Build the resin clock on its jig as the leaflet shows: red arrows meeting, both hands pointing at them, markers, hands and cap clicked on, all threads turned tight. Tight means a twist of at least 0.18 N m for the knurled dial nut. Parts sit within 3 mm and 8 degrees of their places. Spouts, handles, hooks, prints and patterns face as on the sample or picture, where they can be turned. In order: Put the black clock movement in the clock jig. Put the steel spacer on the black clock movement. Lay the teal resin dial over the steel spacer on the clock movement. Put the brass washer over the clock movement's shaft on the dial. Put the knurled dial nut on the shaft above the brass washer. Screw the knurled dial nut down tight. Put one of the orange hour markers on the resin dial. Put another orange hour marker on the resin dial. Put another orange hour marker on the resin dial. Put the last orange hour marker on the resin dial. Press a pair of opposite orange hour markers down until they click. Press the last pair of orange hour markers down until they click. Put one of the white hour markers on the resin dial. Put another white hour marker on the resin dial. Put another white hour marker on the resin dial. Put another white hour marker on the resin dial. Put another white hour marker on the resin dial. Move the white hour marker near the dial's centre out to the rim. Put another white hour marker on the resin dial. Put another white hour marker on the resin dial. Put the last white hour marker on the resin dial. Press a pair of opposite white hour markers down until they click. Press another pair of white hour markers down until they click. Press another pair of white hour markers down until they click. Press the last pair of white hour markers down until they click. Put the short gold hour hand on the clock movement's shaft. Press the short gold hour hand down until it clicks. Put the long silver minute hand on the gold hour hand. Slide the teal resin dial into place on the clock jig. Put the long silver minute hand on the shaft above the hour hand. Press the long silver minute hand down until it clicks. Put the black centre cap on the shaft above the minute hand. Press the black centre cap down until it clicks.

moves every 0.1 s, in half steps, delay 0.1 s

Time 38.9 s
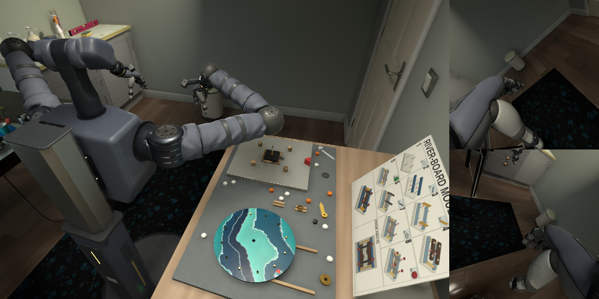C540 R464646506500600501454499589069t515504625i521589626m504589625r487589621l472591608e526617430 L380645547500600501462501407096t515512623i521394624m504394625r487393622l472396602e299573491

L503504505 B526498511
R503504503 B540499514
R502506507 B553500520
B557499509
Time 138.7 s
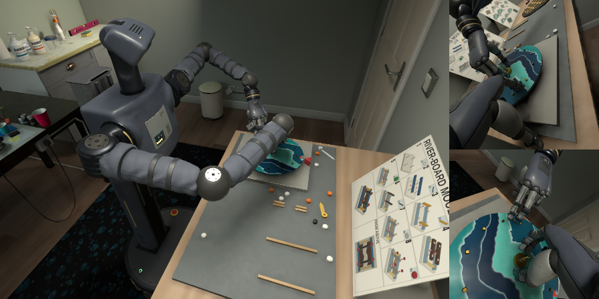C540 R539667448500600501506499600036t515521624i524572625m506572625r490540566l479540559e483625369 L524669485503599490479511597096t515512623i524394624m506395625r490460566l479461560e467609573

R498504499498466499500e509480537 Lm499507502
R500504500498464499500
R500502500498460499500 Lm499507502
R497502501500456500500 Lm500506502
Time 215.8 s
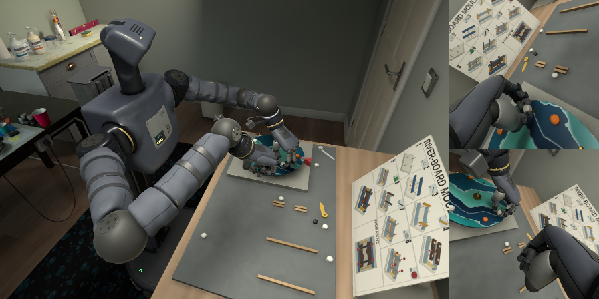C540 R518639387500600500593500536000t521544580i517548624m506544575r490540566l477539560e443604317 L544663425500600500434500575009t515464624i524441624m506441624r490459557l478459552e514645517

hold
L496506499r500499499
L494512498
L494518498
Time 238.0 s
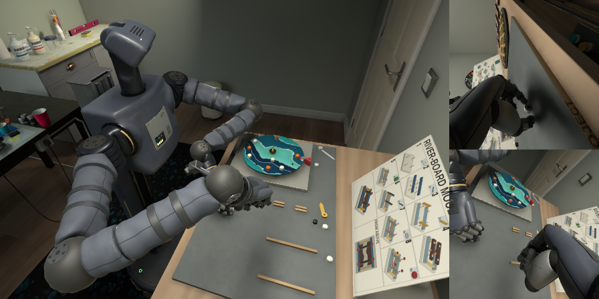C540 R507639356500600500563500578000t521544580i517548624m506544575r490540566l477539560e422612308 L495679387568571483524500597015t515474624i515433625m507456569r490459561l478459555e518640481

L497486501m500500502r500501503l501502503
L497472501m500500502l501501503
L497466501
L498466499m500500502r500499501
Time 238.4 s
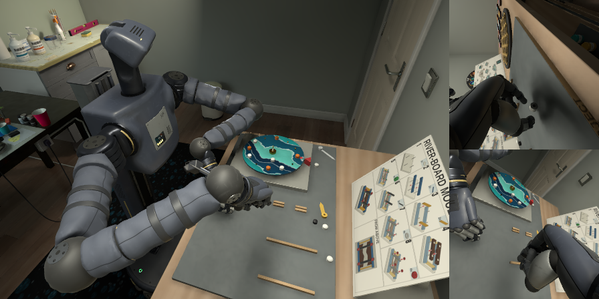C540 R507639356500600500563500578000t521544580i517548624m506544575r490540566l477539560e422612308 L495675387568571483524500597016t515474624i515432625m507456571r490461564l479461559e518638481

L498478499r500499501
Lr500499501
Lm499501501
hold
Lt500499500i500499500
L499502502502500507500t500495499i500504499
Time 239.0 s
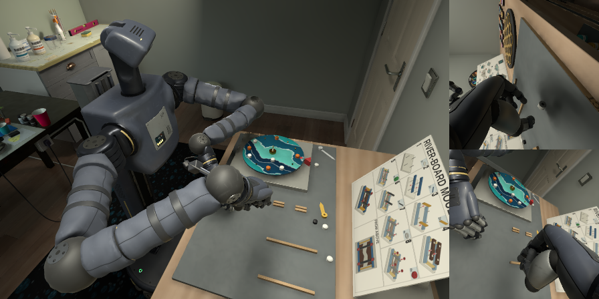C540 R507639356500600500563500578000t521544580i517548624m506544575r490540566l477539560e422612308 L495671387568571483524500597015t515474624i515432625m506457574r490460566l479461559e519635480

L500502500504500514500t500499500i500501500m500500501
L502500501505500523500t500494499i500505499m501500500
L504500501507500532500t500502501i500499501e505490523
L504498501507498536500t500502500
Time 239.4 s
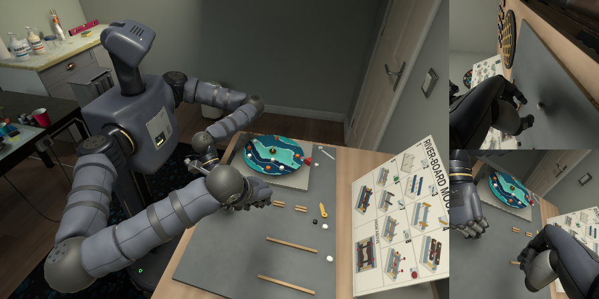C540 R507639356500600500563500578000t521544580i517548624m506544575r490540566l477539560e422612308 L495671387559579485524500597009t515470624i515435625m506457574r490460566l479461559e520634483

L504498499509498537500m499500500
L503500499509500538500
L503502499507500538500
L504502499507500536500
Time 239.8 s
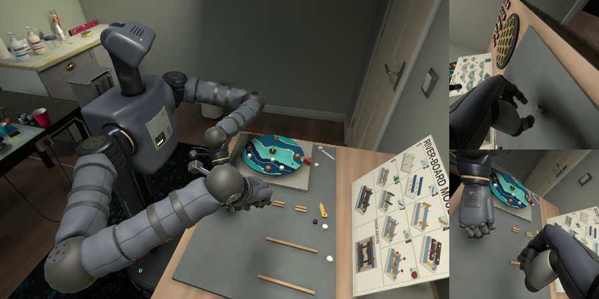C540 R507639356500600500563500578000t521544580i517548624m506544575r490540566l477539560e422612308 L496671387535593491523501597013t515473624i515433626m506457574r490460566l479461559e520633486

L504502501508500534500
L502502501507500530500
L502502501505500523500
L500502500504500520500
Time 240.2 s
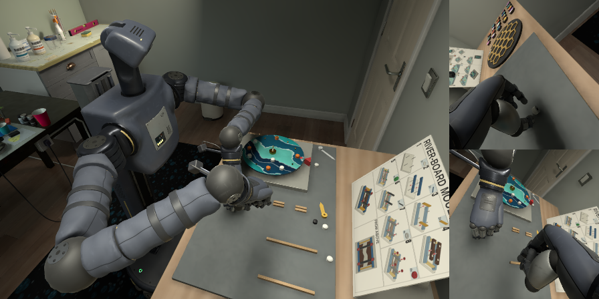C540 R507639356500600500563500578000t521544580i517548624m506544575r490540566l477539560e422612308 L496671387512599496523501597013t515473624i515433626m506457574r490460566l479461559e520634487

L500502500505500518500
L502502501505500518500
L502502501505500518500e499502497
L500504500505498518500
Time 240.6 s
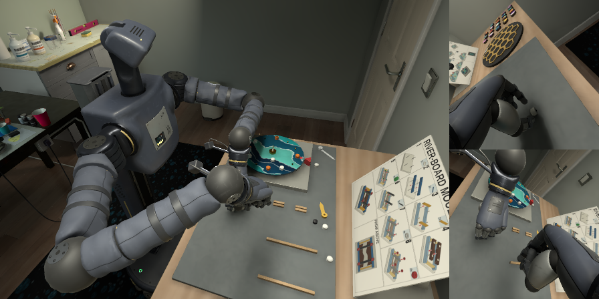C540 R507639356500600500563500578000t521544580i517548624m506544575r490540566l477539560e422612308 L496672387500600499523501597013t515473624i515433626m506457574r490460566l479461559e520635487

L500502500503498516500
L500504500505500516500
L502502501505500518500
L500502500505500518500
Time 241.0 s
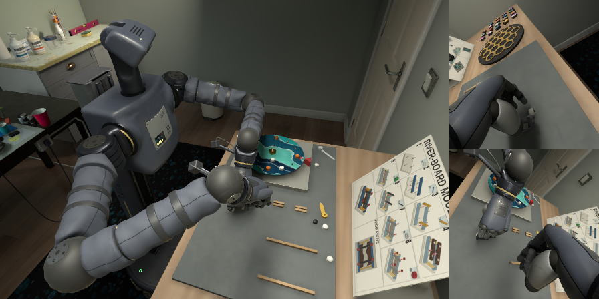C540 R507639356500600500563500578000t521544580i517548624m506544575r490540566l477539560e422611308 L496672386485599503522500597013t515473624i515433626m506457574r490460566l479461559e519637487

L500502500503500518500
L500502500503500518500
L501502503505500518500
L499504502505500518500
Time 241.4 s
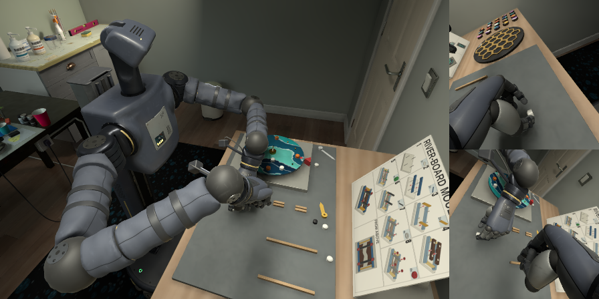C540 R507639356500600500563500578000t521544580i517548624m506544575r490540566l477539560e422611308 L496672386472596506522501598013t515473624i515433626m506457574r490460566l479461559e519639486

L500504500505500518500
L500502500505500518500
L500502500503500518500
L500504500503500516500
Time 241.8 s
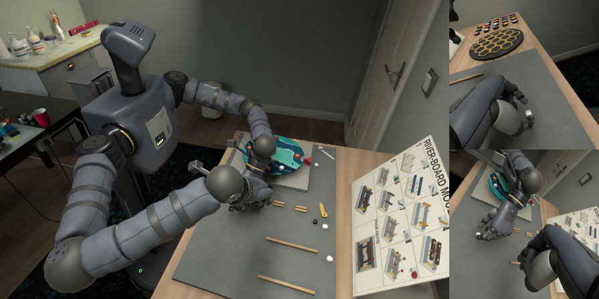C540 R507639356500600500563500578000t521544580i517548624m506544575r490540566l477539560e422611308 L496672386459591509522501598013t515473624i515433626m506457574r490460566l479461559e518642484

L502504501505500516500
L502504501505500518500
L500504500505500518500
L499504502505500518500
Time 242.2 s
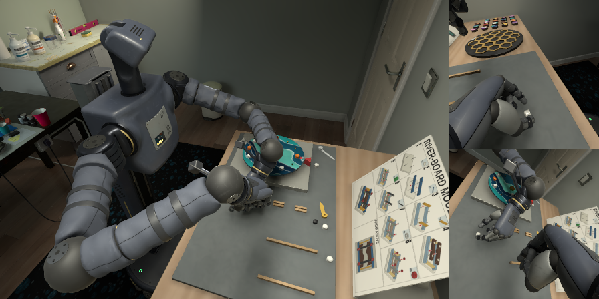C540 R507639356500600500563500578000t521544580i517548624m506544575r490540566l477539560e422611308 L497672386447584511522501598013t515473624i515433626m506457574r490460566l479461559e516644482

L499504502505500518500
L502504501505500518500
L500504500503500516500
L499504502504500514500
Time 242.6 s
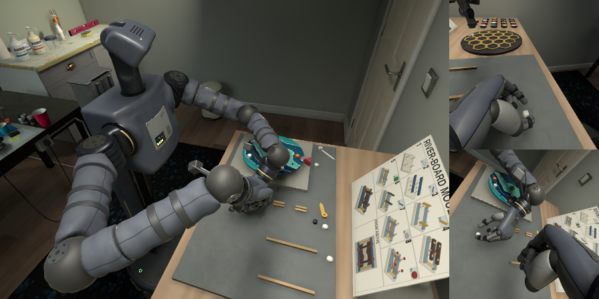C540 R507639356500600500563500578000t521544580i517548624m506544575r490540566l477539560e422611308 L497673386437576514522500598013t515473624i515433626m506457574r490460566l479461559e515647480

L499504502504500514500
hold
hold
hold
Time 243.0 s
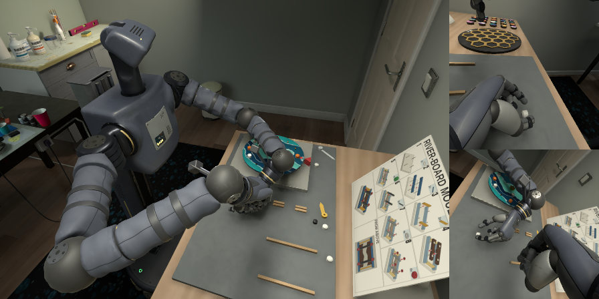C540 R507639356500600500563500578000t521544580i517548624m506544575r490540566l477539560e422611308 L497673386431571516522500598013t515473624i515433626m506457574r490460566l479461559e514648478

L498514499e500496494
L501528498e497504491
L501530498
L498524499
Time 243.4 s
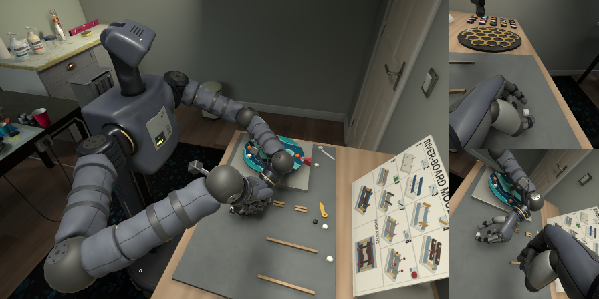C540 R507639356500600500563500578000t521544580i517548624m506544575r490540566l477539560e422612308 L497677386431571516522500598013t515473624i515433626m506457574r490460566l479461559e514649478

L497514501
hold
L497502501
Lt500496501i500506500
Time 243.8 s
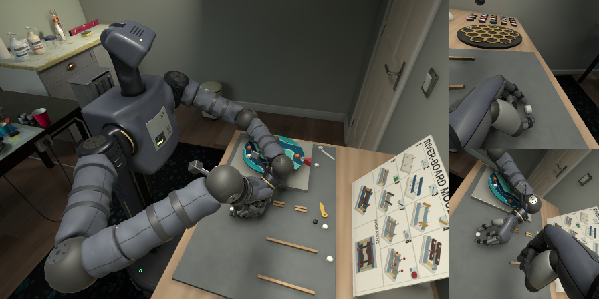C540 R507639356500600500563500578000t521544580i517548624m506544575r490540566l477539560e422612308 L497679386431571516522500598013t515473624i515433626m506457574r490460566l479461559e514650478

Lt500496500
Lt499495500i500506500
Lt499495499i500505499
Lt500489497i501510497m500500498r500500498l500499499
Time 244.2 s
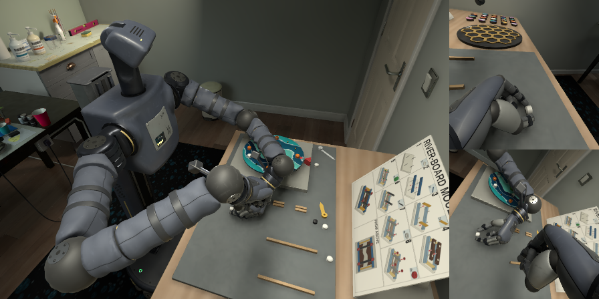C540 R507639356500600500563500578000t521544580i517548624m506544575r490540566l477539560e422612308 L497679386431571516522500598008t516470625i516439626m506457574r490460566l479461559e514650478

Lt500489497i501510497m501500497r500500497l500500497
L497496501499498497500t500492498i501506498l501500497
L497486501498498493500i501506498m500500497r500500497l501500497
L496482501496500486500m500500497r500500497
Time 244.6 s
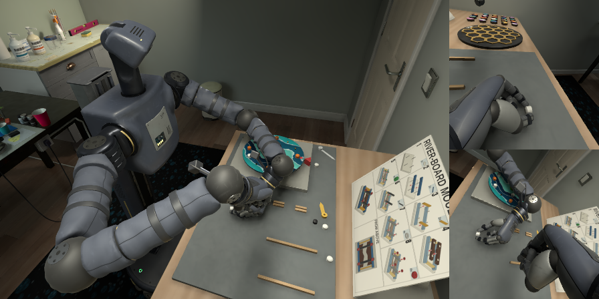C540 R508639356500600500563500578000t521544580i517548624m506544575r490540566l477539560e422612308 L497678386433572515521500598005t515468624i516441625m507457571r491460562l479461556e514649479

L495486503493500475500i501505498m500500497l500500498
L492490504493500468500t501494498m500500497r500500497l500500498
L493490502492500466500m500500497r499499498l500499498
L493492502493500464500i501506498
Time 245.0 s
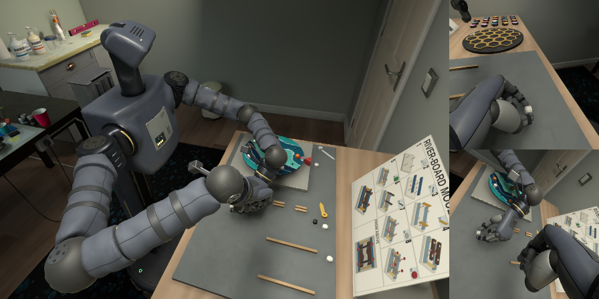C540 R507639356500600500563500578000t521544580i517548624m506544575r490540566l477539560e422612308 L497676386449585511522500598005t516468624i516441625m507456567r490460559l479460553e516645482

L493492502491500463500t501493498m500499498r499499499l500499499e512470514
L491494503491500463500m500499498r500499499l500499499
L491494503493500464500
L491494503493500464500t500493499r500499499
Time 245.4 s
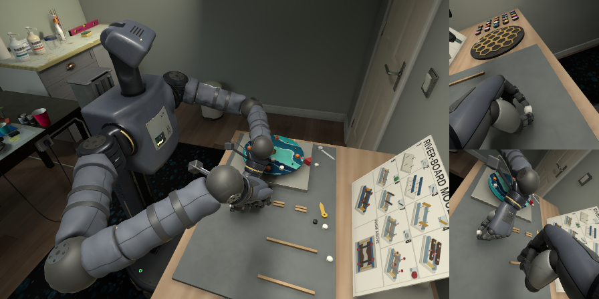C540 R507639356500600500563500578000t521544580i517548624m506544575r490540566l477539560e422612308 L497675386471595506522500598005t516468624i516441625m507455565r490459558l478459552e518640485

L491494503493500464500
L491496503493500464500
L489500503493500464500
L489502503493500464500
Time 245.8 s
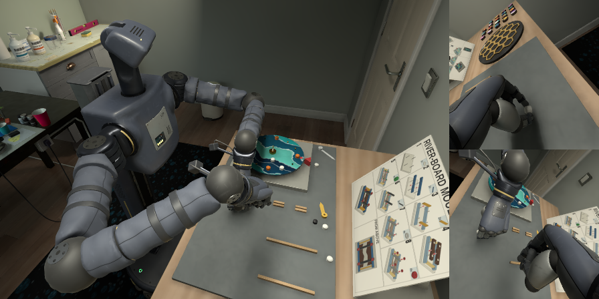C540 R507639356500600500563500578000t521544580i517548624m506544575r490540566l477539560e422612308 L497674386497600501522500598005t515468624i516441625m507455564r490458557l478459552e520635487

L489506503493500464500
L489506501493500464500
L491508503493500464500t501494498i500505499
L491510503493500464500
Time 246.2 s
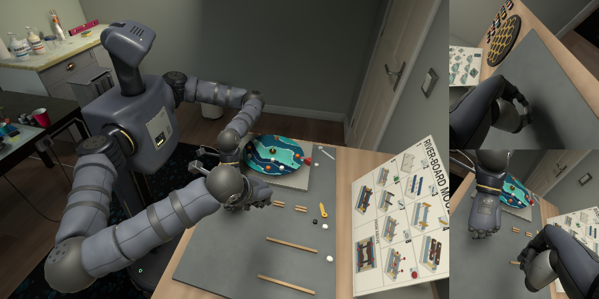C540 R507639356500600500563500578000t521544580i517548624m506544575r490540566l477539560e422612308 L496674386526596495521500598005t515468624i516441625m507455564r490458557l478459552e520632486

L491510501491500463500m500500501
L493510502491500463500t501496499r500500501l500500501
L493510502493500464500
L491510501493500464500t501497499m500500501e497506484
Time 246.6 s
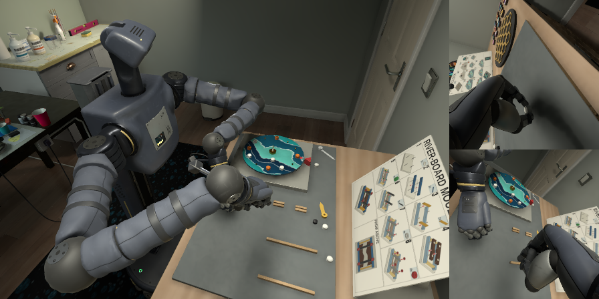C540 R507639356500600500563500578000t521544580i517548624m506544575r490540566l477539560e422612308 L496676386550586489521500598005t516467624i516440625m507455565r490458558l478459553e520634483

L493508502493500464500i501505498r500500501
L493508502493500470500t500496499i501504499m500500502l501501501
L495510503497500478500t500495499
L497512501498500487500t500493498i501506498m499500500
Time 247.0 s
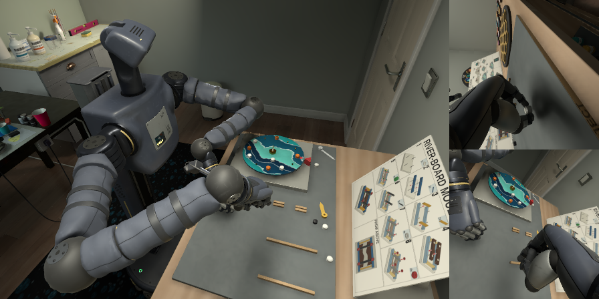C540 R507639356500600500563500578000t521544580i517548624m506544575r490540566l477539560e422612308 L495677386568572485521500598005t516468624i516440625m507456567r490458559l479460554e518636479

L497516501m500500499r500499499l500499499
L497514501m500500498r500499498
hold
Li501507498l500500499
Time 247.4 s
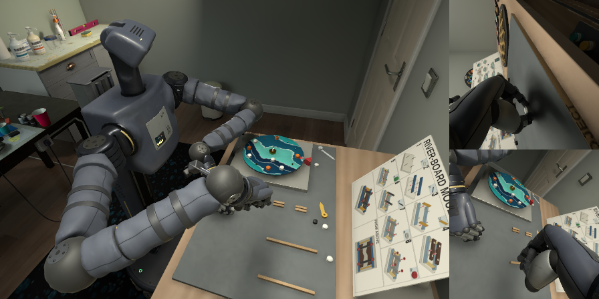C540 R507639356500600500563500578000t521544580i517548624m506544575r490540566l477539560e422612308 L495679386569571485522500598005t516468624i516441625m507456565r490457558l478459553e518638479

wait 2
Lt500496499i500503499
Lt500499500i500499500
Lt500502500i500498500
Lt500503500i500498500
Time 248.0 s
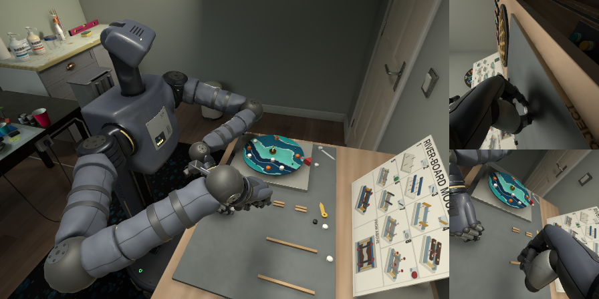C540 R507639356500600500563500578000t521544580i517548624m506544575r490540566l477539560e422612308 L495679386569571485522500598006t515468624i516439625m507456565r490458557l478459552e518638479

Lt500504500i500496500
Lt500504500
Lt500502500i499496500
hold
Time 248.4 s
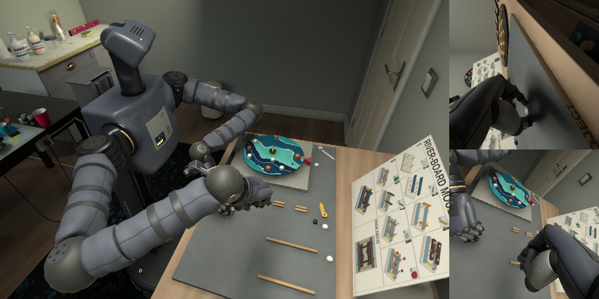C540 R507639356500600500563500578000t521544580i517548624m506544575r490540566l477539560e422612308 L495679386569571485522500598012t515472624i516437625m507456565r490458557l478459552e518638479

L497494501i500498500
L497478501m500500501r500500501l500500501
L497466501i500499500m500500502r500502503l500501503
L497464501t500501500m500500506r500502504l500501504
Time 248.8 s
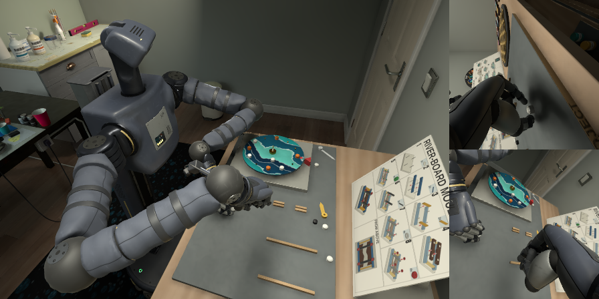C540 R507639356500600500563500578000t521544580i517548624m506544575r490540566l477539560e422612308 L495677386569571485522500598013t515473624i516434625m507456565r490458558l478459552e518637479

L496472501m500499504r500502504l500500503
L498486499i500499500m500499504r500502503l500500503
Lm500500502r500501503
Lm499500502
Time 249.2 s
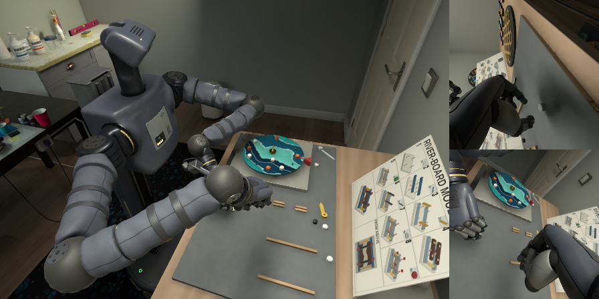C540 R507639356500600500563500578000t521544580i517548624m506544575r490540566l477539560e422612308 L495671386569571485522500598015t515473624i516433625m507455570r490461563l478460557e519633478

L497502501m499500502r500499503l501501502
Lt500502501i499498501
Lt500509502i499489502m500500501
Lt500522502i499476501m500501501
Lt500532499i500471499
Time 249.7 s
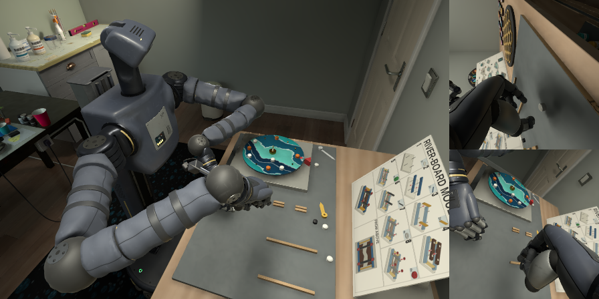C540 R507639356500600500563500578000t521544580i517548624m506544575r490540566l477539560e422612308 L495671386569571485522500598024t515479625i515425627m506455573r490460566l479461559e519634478

Lt500529497i500474497m500501501
Li501485497
Lt500508498m500500501
hold
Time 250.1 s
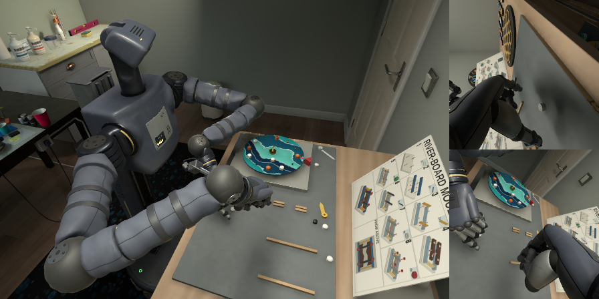C540 R507639356500600500563500578000t521544580i517548624m506544575r490540566l477539560e422612308 L495671386569571485522500598070t515510623i515395624m506456574r490460566l479461559e519634478

hold
L499506502499498502500t500487502i500508502
L501512503498496506500t500484500i499511502e503502511
L502510501498494514500t500485498i500512501
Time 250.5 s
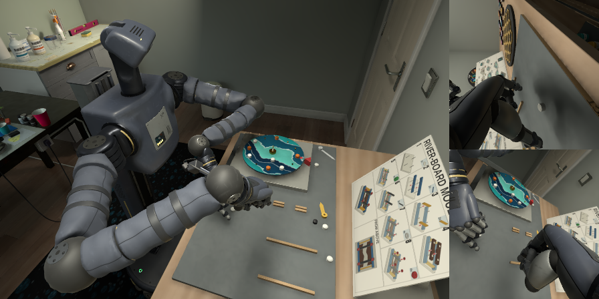C540 R507639356500600500563500578000t521544580i517548624m506544575r490540566l477539560e422612308 L496672386568572485520501598058t515501625i515402626m506456574r490460566l479461559e519634479

L502504501495490522500t500490492i500512495
L500502500496488526500t501488485i500510491
L502502501496488524500t501490486i501512483
L502502501498490525500t501489490i501510487
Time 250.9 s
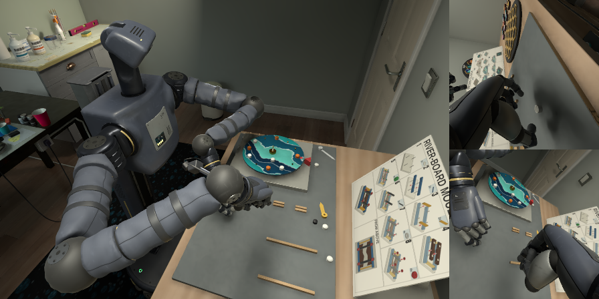C540 R507639356500600500563500578000t521544580i517548624m506544575r490540566l477539560e422612308 L496673386556582488512506599034t516486611i515418616m506456574r490460566l479461559e519636481

L502504501498490527500t501490496i501510492
L502502501498488527500i501510498
L502502501498488525500t500497499i500506499
L502504501498490525500i501505500
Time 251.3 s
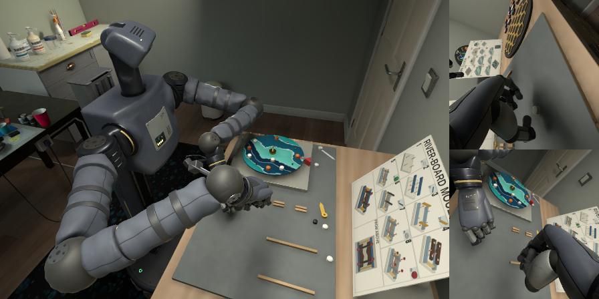C540 R507639356500600500563500578000t521544580i517548624m506544575r490540566l477539560e422612308 L496674386540591491502509600018t517476607i517430608m506456574r490460566l479461559e519639484

L502504501500490525500
L502502501500490525500t500499500i500502500
L502504501500490525500t501497500
L502504501502490526500t500499500i500503499m500500499r500500499
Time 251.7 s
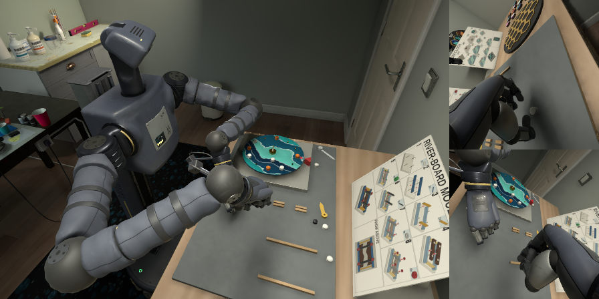C540 R507639356500600500563500578000t521544580i517548624m506544575r490540566l477539560e422612308 L496675386522597493493508599016t517475606i517432608m506456574r490460566l479461559e518641486

L504504501502490526500t500498500i500501500m501500500r499500500
L504504501502490526500t500498499i500503499
L502506501502490526500t500499500i500499500m500500501e499504508
L502504501502492526500
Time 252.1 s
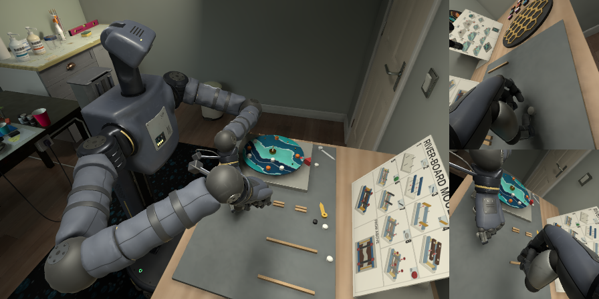C540 R507639356500600500563500578000t521544580i517548624m506544575r490540566l477539560e422612308 L497676386503600496484504599013t517473606i517434607m507456574r490460566l479461559e518642487

L502504501503494524500
L502508501501496517500r501500500
L502512501501498509500
L499510502
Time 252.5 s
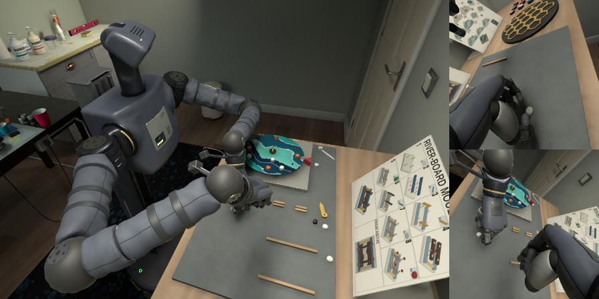C540 R507639356500600500563500578000t521544580i517548624m506544575r490540566l477539560e422612308 L497677386490600498481501598014t517473606i517433608m506456575r490460566l479461559e518644489

hold
L497502501500500500500
L497502501
L497504501
L497512501
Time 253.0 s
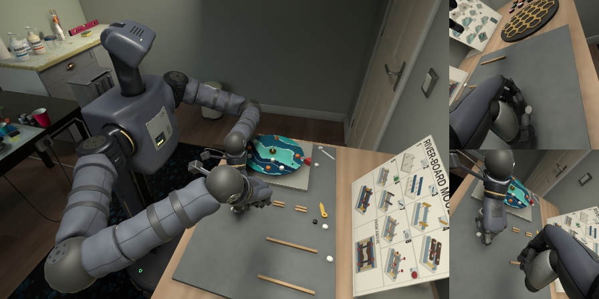C540 R507639356500600500563500578000t521544580i517548624m506544575r490540566l477539560e422612308 L497678387490599498481500598014t517473606i517433608m506456575r491460566l479461559e518644489

L500522500
L500526500500498500500
L499524502
L499520502
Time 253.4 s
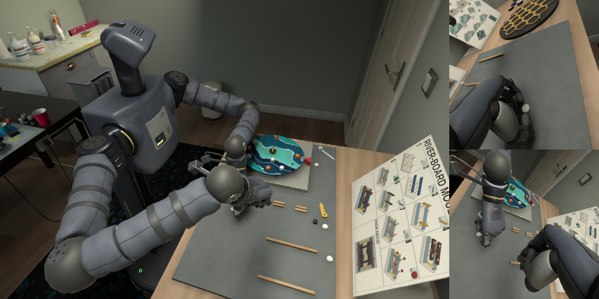C540 R507639356500600500563500578000t521544580i517548624m506544575r490540566l477539560e422612308 L497682386490599498480500598014t517473606i517433608m506456575r491460566l479461559e517646489

L497514501
L497508501
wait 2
Lt501495500i501505500
hold
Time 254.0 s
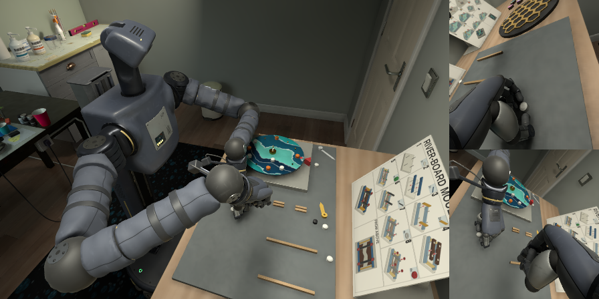C540 R507639356500600500563500578000t521544580i517548624m506544575r490540566l477539560e422612308 L498683386490599498480500598014t517473606i517433607m506456575r491460566l479461559e516647489

Li500505500
Li500505500
hold
Lt500498500
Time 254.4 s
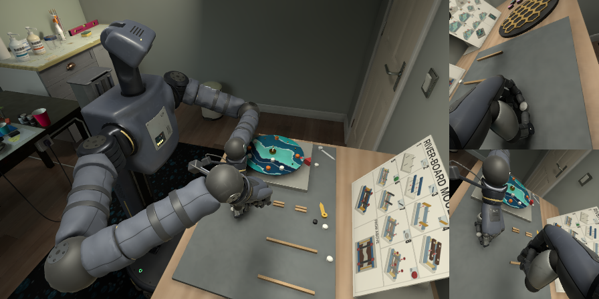C540 R507639356500600500563500578000t521544580i517548624m506544575r490540566l477539560e422612308 L498683387490599498480500598007t517470606i518439608m506456575r491460566l479461559e516647489

Lt500497500
hold
Lt500499499i500502499m500500499
Lt501498498i501505498m500500497r500500498l500500498
Lt500496498i501506497r500500497
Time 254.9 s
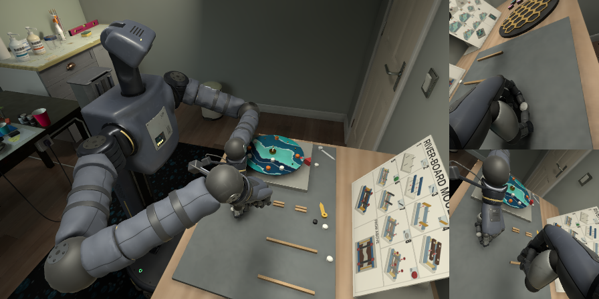C540 R507639356500600500563500578000t521544580i517548624m506544575r490540566l477539560e422612308 L498684386490599498480500598005t517468606i518440607m506456574r491460566l479461559e516647489

Lm500500497l501500497
Lt500495499i501506498m500500497r500500497
Lm500500497r500500497l501499498
Lm500500497l500500498
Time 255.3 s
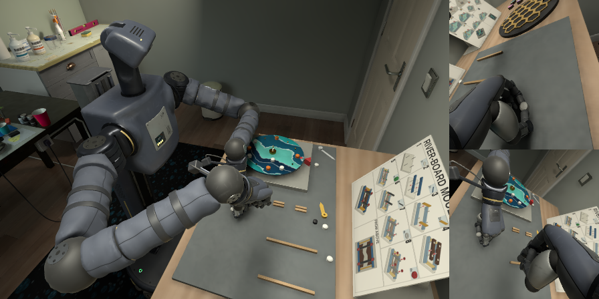C540 R507639356500600500563500578000t521544580i517548624m506544575r490540566l477539560e422612308 L498684386490599498480500598004t518467606i518440607m506456570r491460562l479461556e516647489

Lm500500497r499500497l500500498
hold
Lm500500497r500499497l500499498
hold
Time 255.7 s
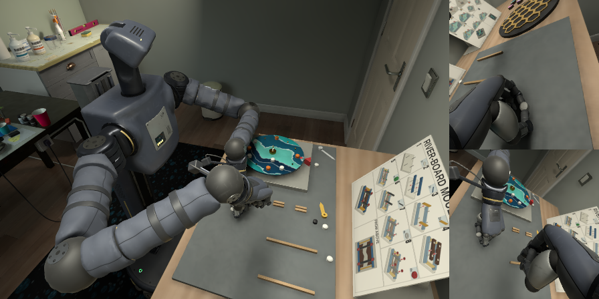C540 R507639356500600500563500578000t521544580i517548624m506544575r490540566l477539560e422612308 L498684386490599498480500598004t518467606i518440607m506456565r490460558l479460553e516647489

hold
L497502501m500499498r499499499l500499498
L497498501
L497494501
L496490501t500498498i501505498r500499499
